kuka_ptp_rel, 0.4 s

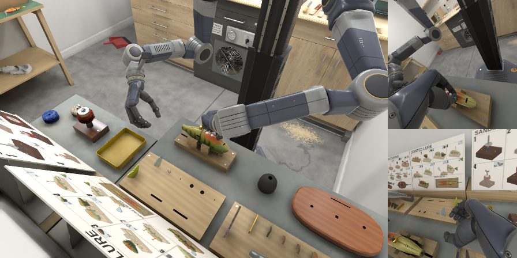R joints 48 9 -26 91 57 -75 -7, 483 -180 986, 0 74 -67, 100 0 0, 38, tips 15 20 124, 21 73 125, 4 73 125, -13 74 121, -28 76 110. L joints 25 68 -95 69 111 -80 -97, 414 40 977, -3 -4 -100, 72 69 -5, 0, tips 15 -42 124, 16 -53 125, 6 -44 65, -10 -42 58, -22 -41 52. Torso joints 726. Base. Camera 878 237 1569, -56 -35 -75, -55 84 2

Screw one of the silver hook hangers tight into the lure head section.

R: PTP_REL {A1 -0.03, A2 0.00, A3 -0.04, A4 0.46, A5 -0.14, A6 -0.18, A7 0.40}
R: GRIP(38.4)
L: PTP_REL {A1 -12.57, A2 4.66, A3 -3.12, A4 -9.13, A5 0.40, A6 -12.90, A7 -22.93}
L: SET_thumb({thumb_x 0.1, thumb_y -5.6, thumb_z -1.2})
L: SET_index({index_x 1.0, index_y 4.6, index_z -1.4})
L: SET_middle({middle_x 0.0, middle_y 0.3, middle_z -1.9})
L: SET_ring({ring_x 0.2, ring_y -1.3, ring_z -0.9})
SET_torso({t1 -2.0})
